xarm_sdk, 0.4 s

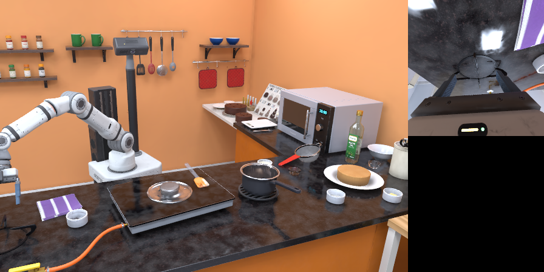R 428 -640 95, 48 -17 -86, 32 95 0, 94. Base. Camera 1719 -753 740, -73 59 -33, 62 78 2
arm.set_servo_cartesian([428.1, -639.8, 94.8, -179.7, 30.6, 161.5])
arm.set_gripper_position(724)
base.move(0.0, 0.0, 0.0)

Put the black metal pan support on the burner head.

arm.set_servo_cartesian([440.7, -640.8, 66.2, -179.8, 30.6, 161.5])
arm.set_gripper_position(396)
